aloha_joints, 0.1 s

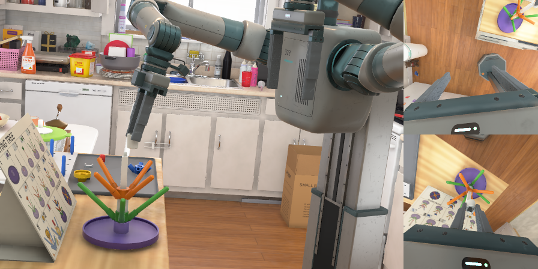R joints 103 13 -101 100 86 -77 -94, 621 31 1160, 26 3 -97, -3 100 2, 27. L joints 123 70 -87 124 119 -111 60, 403 381 1343, 0 0 -100, 0 -100 0, 128. Torso joints 859. Camera 1136 1488 1519, -43 -88 -22, -90 42 9
[2.144, 1.225, -1.522, 2.169, 2.084, -1.930, 1.045, 1.00, 1.802, 0.231, -1.769, 1.742, 1.506, -1.344, -1.641, 0.21, 0.859]

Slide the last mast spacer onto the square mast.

[2.144, 1.224, -1.523, 2.169, 2.084, -1.930, 1.046, 1.00, 1.793, 0.243, -1.776, 1.733, 1.490, -1.333, -1.658, 0.00, 0.859]
